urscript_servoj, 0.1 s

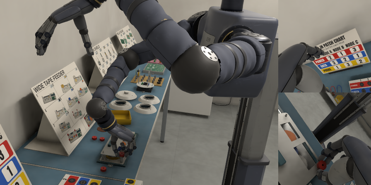R joints 62 6 -98 69 98 -91 -125, 383 -6 50, 1 0 -100, -99 -15 -1, 17, tips 14 30 124, 24 63 125, 6 62 125, -10 40 66, -21 39 59. L joints 92 51 -58 103 70 -98 44, 560 255 502, 0 0 -100, -100 0 0, 96, tips 15 12 123, 21 -106 124, 4 -106 125, -13 -107 122, -28 -104 102. Torso joints 861. Base. Camera 475 1068 699, -12 -93 -35, -99 10 7
servoj([1.0885, 0.1065, -1.7182, 1.2050, 1.7171, -1.5823, -2.1808]) # right
rq_move(209) # right
set_thumb([0.014, 0.030, 0.124]) # right
set_index([0.024, 0.063, 0.125]) # right
set_middle([0.006, 0.062, 0.125]) # right
set_ring([-0.010, 0.040, 0.066]) # right
set_little([-0.021, 0.039, 0.059]) # right
servoj([1.6004, 0.8889, -1.0062, 1.7959, 1.2184, -1.7093, 0.7743]) # left
rq_move(0) # left
set_thumb([0.015, 0.012, 0.123]) # left
set_index([0.021, -0.106, 0.124]) # left
set_middle([0.004, -0.106, 0.125]) # left
set_ring([-0.013, -0.107, 0.122]) # left
set_little([-0.028, -0.104, 0.102]) # left
set_torso([0.861])
set_base([0.000, 0.000, 0.0000])

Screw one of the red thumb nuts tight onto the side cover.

servoj([1.0506, 0.2333, -1.6483, 1.2992, 1.7611, -1.4021, -1.8646]) # right
rq_move(255) # right
set_thumb([0.017, 0.050, 0.117]) # right
set_index([0.023, 0.054, 0.122]) # right
set_middle([0.006, 0.054, 0.121]) # right
set_ring([-0.010, 0.040, 0.063]) # right
set_little([-0.020, 0.039, 0.056]) # right
servoj([1.6015, 0.8883, -1.0062, 1.7977, 1.2184, -1.7109, 0.7761]) # left
set_base([0.000, 0.000, -0.0001])
